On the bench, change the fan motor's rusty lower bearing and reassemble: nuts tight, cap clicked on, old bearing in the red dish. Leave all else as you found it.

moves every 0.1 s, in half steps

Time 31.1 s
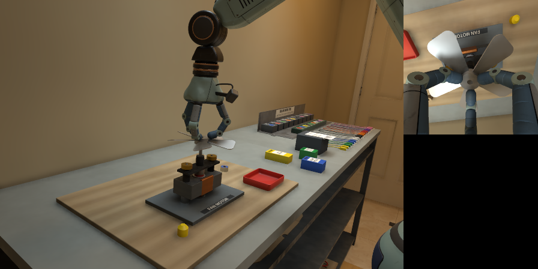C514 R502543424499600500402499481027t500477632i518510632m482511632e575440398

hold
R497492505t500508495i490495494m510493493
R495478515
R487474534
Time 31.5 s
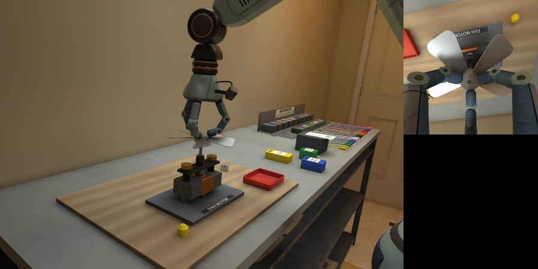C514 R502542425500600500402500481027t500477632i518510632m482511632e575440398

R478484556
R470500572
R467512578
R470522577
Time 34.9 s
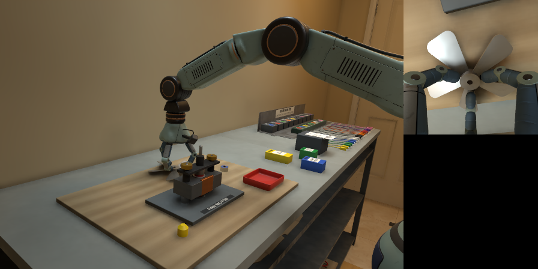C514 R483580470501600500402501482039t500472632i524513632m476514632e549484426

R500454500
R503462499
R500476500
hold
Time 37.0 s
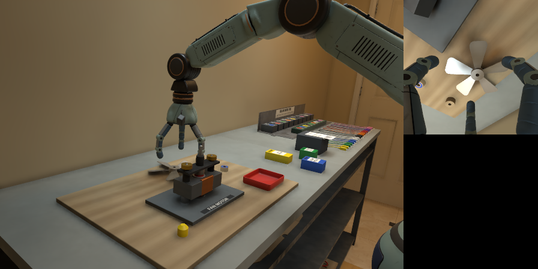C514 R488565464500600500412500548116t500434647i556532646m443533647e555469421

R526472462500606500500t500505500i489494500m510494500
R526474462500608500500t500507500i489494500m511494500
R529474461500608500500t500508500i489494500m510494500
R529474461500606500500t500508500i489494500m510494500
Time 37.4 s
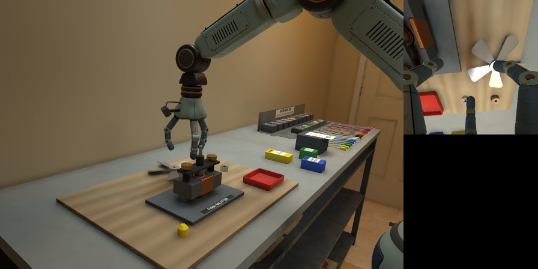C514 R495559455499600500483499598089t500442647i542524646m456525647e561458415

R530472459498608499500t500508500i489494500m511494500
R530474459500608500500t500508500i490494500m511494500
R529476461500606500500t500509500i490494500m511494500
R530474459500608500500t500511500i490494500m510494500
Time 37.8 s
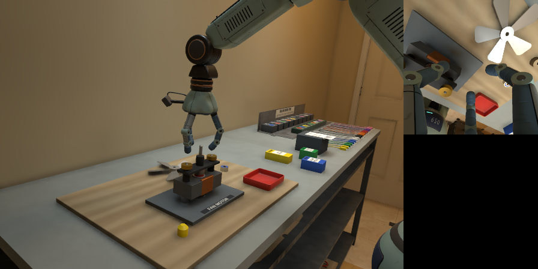C514 R500554447499600501550500586067t500451647i532518646m467519647e567449409

R528476458500608500500t500512500i490494500m511494500
R528476458500608500500t500512500i490494500m511494500
R530478459498608499500t500512500i490494500m511494500
R528480463498602499500t500513500i490494500m511494500
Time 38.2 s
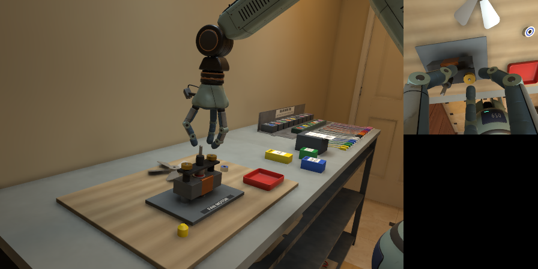C514 R508548437499600500599501515035t500468647i519511647m480511647e574442404

R523486467500588500500t500513500i496497500m505497500
R515492479500556500500t500513500i496497500m505497500
Rt500505499i498499499m502498499
R500500500t500503498i492496497m508495497
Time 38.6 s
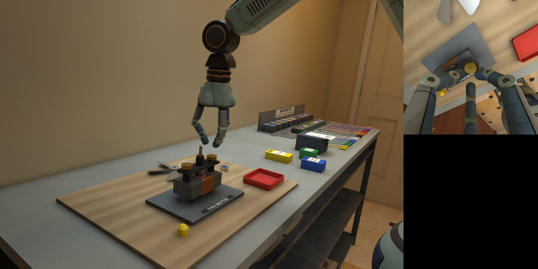C514 R511546434499600500598501481019t500480647i515508647m486508647e578439401

Rt500505500i499500500m501499500
Rt500503500i497499499m503499499
Rt500506498i496498497m505497497
R499502502t500499500i501501501m499501501
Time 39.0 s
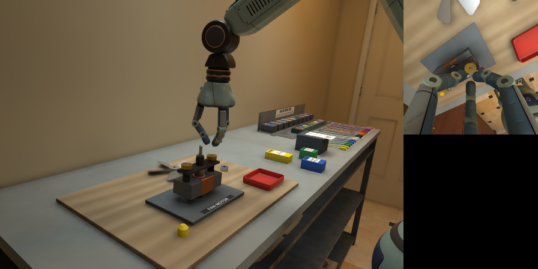C514 R510546434500600500598500481011t500484646i510506645m490506645e578439401

R497514501500504500500t500503499i498498499m502499499
R496526503500506500500t500505498i494496497m506497497
R497530501t500509496i489493494m511494494
R499528502500502500500t500497502i504502502m496502502
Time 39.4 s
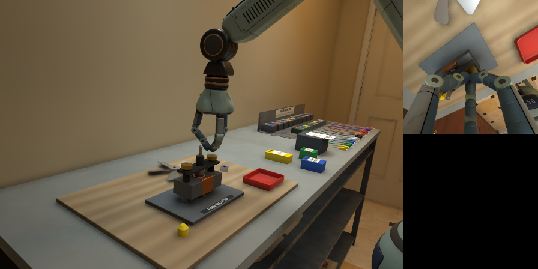C514 R510552434500600500598500479000t500490643i506502643m494503643e576441402

R500524500t500496503
R500520500500492500500i506505503m493505503
R500510500500450500500t500499501
R500508500498406499500i504503502m496503502
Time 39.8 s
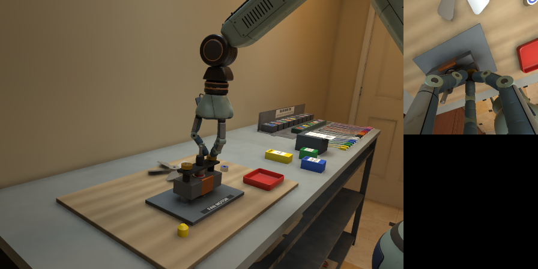C514 R510554434500600500600500503009t500485646i510506644m490505644e574442403

R500508500498384499500i505502503m496504503
R500508500500380500500i505502503m495505503
R500508500500378500500i506502504m495505504
R501508503498378499500i507502504m495506504
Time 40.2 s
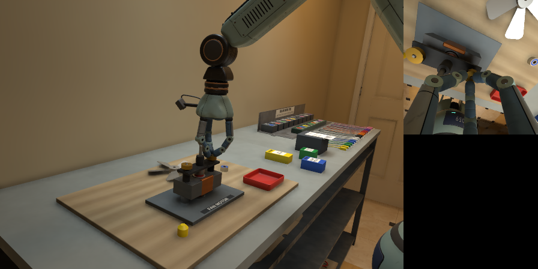C514 R510554434500600500570500572009t500485646i509507645m489505645e574442403

R501508503498376499500i508502504m494506504
R499508502500380500500i509502504m494507504
R499510502500380500500i510503504m494508504
R499510502498380499500i511503505m493509505
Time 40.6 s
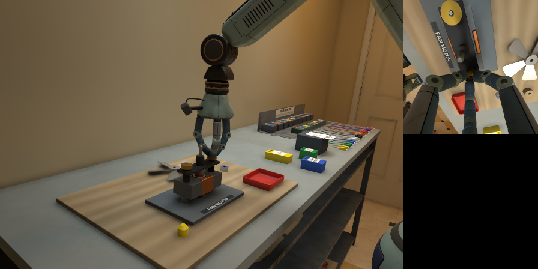C514 R510554434500600500476500597010t500485647i510507645m489504645e574442403

R499510502498376499500m493510505
R497510501498380499500i512503505m492510505
R497510501500380500500i512504505m492511505
R496510503500378500500i513504505m491511505
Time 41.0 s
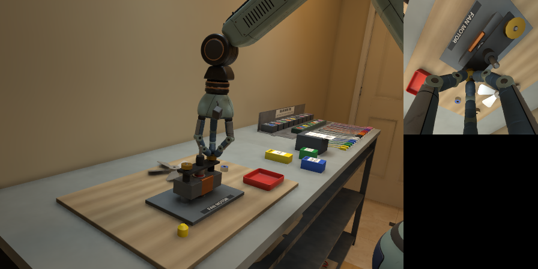C514 R510554434499600500409499542011t500485647i511506645m489506646e575442403

R497510501498380499500
R496510500499376497500i512506505m490510505
R496512500499376497500i512506505
R498512499500376500500i511507505
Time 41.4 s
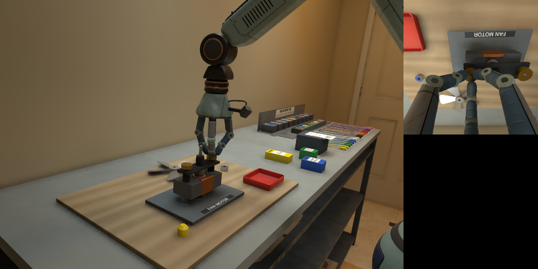C514 R510553434500600500406500465013t500485647i514505646m489509646e574442403

R498512499498378499500i510508505m489508505
R498512499499378497500m498500501
R498512499500378500500i511508506m505494497
R501512498500378500500m507492496
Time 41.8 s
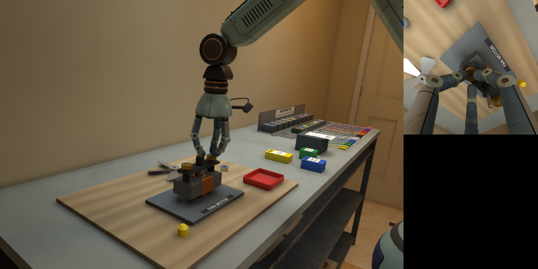C514 R510553434499600500479500402017t500485647i513507646m483512649e574442403

R503512499501378498500i511508506
R500512500501378498500
R500512500500378500500
R501512498498384499500
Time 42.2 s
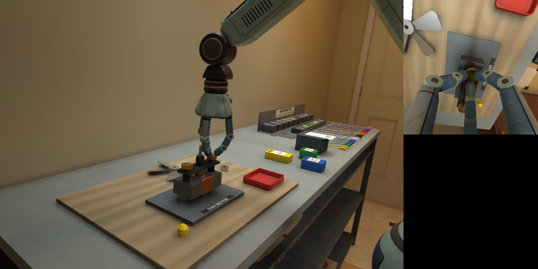C514 R510553434500600500563500422014t500485647i512509647m487507646e574442403

R503512499500428500500
Ri513505505
hold
R500512500498498499500
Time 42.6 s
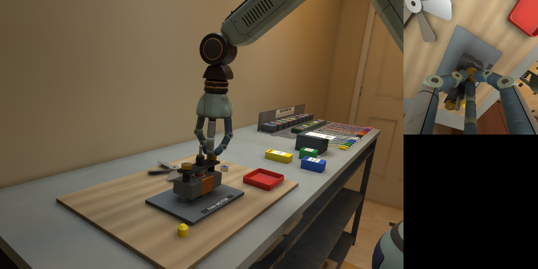C514 R510553434500600500578500437014t500485647i512509646m487507646e574442403

Ri514504505
hold
hold
R501506503
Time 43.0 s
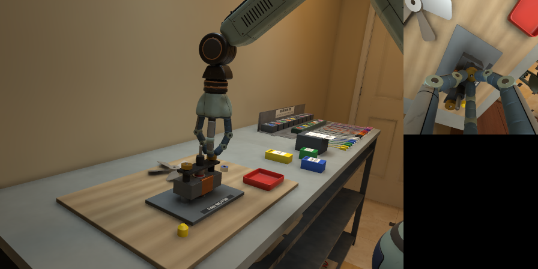C514 R510553434500600500578500438014t500485647i513509647m487507646e574442403

R501500503500508500500i514503505
R501498503500550500500
R502498501501594503500i505501501
R502498501502616501500i492497497
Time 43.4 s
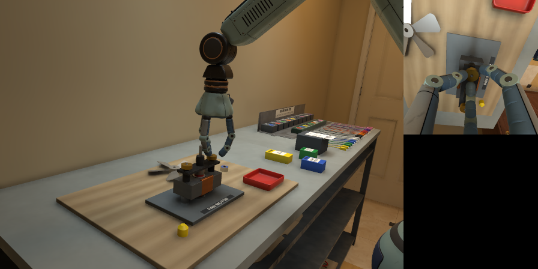C514 R510553434500600500551500414022t500485647i525511651m487507646e575442403

R501498498500620500500i489496496
R498500499500620500500
R500500500500618500500i495499498
R500500500500620500500
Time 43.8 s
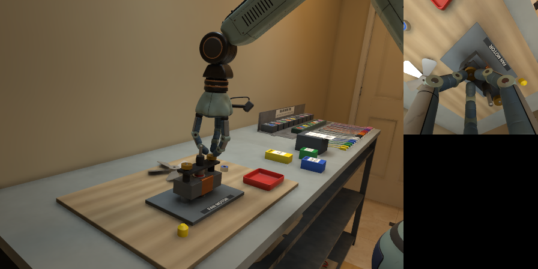C514 R510553434500600500454500411015t500485647i514508647m487507646e575441403

R500500500502620501500
R500500500502618501500
R500500500500620500500
R500502500500620500500
